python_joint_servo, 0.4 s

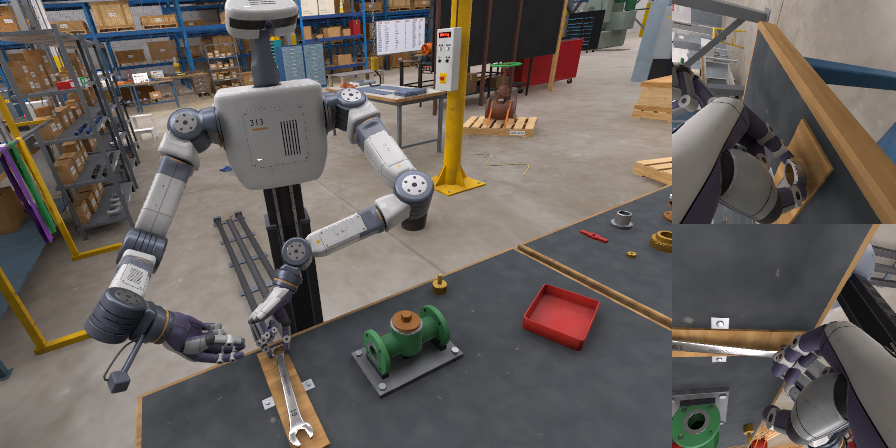R joints 37 28 -21 73 80 -103 130, 564 -169 977, 9 97 -24, -45 -18 -87, 28, tips 15 25 124, 24 68 125, 6 69 125, -10 40 66, -21 39 60. L joints 59 15 -98 95 14 -45 14, 504 -105 886, 57 7 -82, -13 99 0, 14, tips 15 -22 124, 16 -58 126, 6 -44 69, -10 -40 61, -21 -40 55. Torso joints 808. Base. Camera 1121 -59 1492, -87 17 -45, 24 97 -9
right.servo_j([0.639, 0.488, -0.368, 1.275, 1.400, -1.798, 2.271])
right.gripper.move(0.028)
right.move_thumb(0.015, 0.025, 0.124)
right.move_index(0.024, 0.068, 0.125)
right.move_middle(0.006, 0.069, 0.125)
right.move_ring(-0.010, 0.040, 0.066)
right.move_little(-0.021, 0.039, 0.060)
left.servo_j([1.023, 0.266, -1.717, 1.663, 0.241, -0.790, 0.239])
left.gripper.move(0.014)
left.move_thumb(0.015, -0.022, 0.124)
left.move_index(0.016, -0.058, 0.126)
left.move_middle(0.006, -0.044, 0.069)
left.move_ring(-0.010, -0.040, 0.061)
left.move_little(-0.021, -0.040, 0.055)
torso.move(0.808)
base.move(0.000, 0.000, 0.000)

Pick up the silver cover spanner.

right.servo_j([0.631, 0.461, -0.385, 1.262, 1.379, -1.770, 2.272])
right.move_thumb(0.015, 0.025, 0.125)
right.move_index(0.024, 0.069, 0.125)
right.move_little(-0.021, 0.040, 0.060)
left.servo_j([1.140, 0.344, -1.747, 1.791, 0.384, -0.761, 0.178])
left.gripper.move(0.000)
left.move_thumb(0.017, -0.042, 0.119)
left.move_index(0.020, -0.037, 0.117)
left.move_middle(0.006, -0.044, 0.064)
left.move_ring(-0.010, -0.041, 0.057)
left.move_little(-0.021, -0.040, 0.052)
